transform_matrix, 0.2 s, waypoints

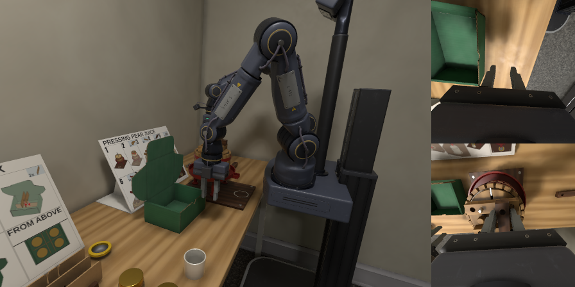R 447 34 242, 0 1 -100, 1 -100 -1, 32. L 313 339 122, 0 0 -100, -100 -2 0, 32. Base. Camera 48 992 482, 35 -90 -24, -92 -38 6
right matrix: 1.000 0.008 0.004 0.447 0.008 -1.000 0.007 0.034 0.004 -0.007 -1.000 0.242; gripper: 0.032
left matrix: 0.016 -1.000 -0.005 0.313 -1.000 -0.016 0.003 0.339 -0.003 0.005 -1.000 0.122; gripper: 0.032
base: 0.000 0.000 0.000

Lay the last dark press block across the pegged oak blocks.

right matrix: 1.000 0.017 0.003 0.447 0.017 -1.000 0.006 0.034 0.003 -0.006 -1.000 0.255; gripper: 0.041
